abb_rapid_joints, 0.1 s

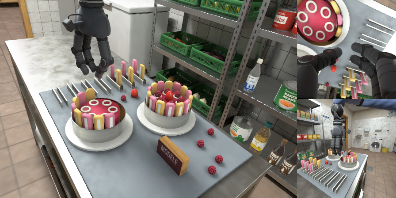R joints 111 14 -111 111 -67 14 86, 646 77 150, -1 3 -100, -19 98 3, 18, tips 0 -21 177, 15 19 178, -15 19 178. Torso joints 648. Base. Camera 370 -438 434, 59 59 -55, 74 -66 9
MoveAbsJ [111.4,13.5,-111.0,111.1,-66.5,14.1,85.8], vmax, fine, tool0;
g_MoveTo 18.1;
Set_thumb [0.0,-21.2,176.7];
Set_index [15.2,19.5,177.7];
Set_middle [-15.2,19.4,177.7];
Set_torso [648.5];
Set_base [0.0,0.0,0.0];

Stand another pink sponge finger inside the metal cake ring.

MoveAbsJ [112.1,9.6,-114.0,104.2,-63.6,17.2,63.1], vmax, fine, tool0;
g_MoveTo 19.5;
Set_thumb [0.0,-21.8,176.7];
Set_index [15.2,20.4,177.5];
Set_middle [-15.2,20.3,177.7];
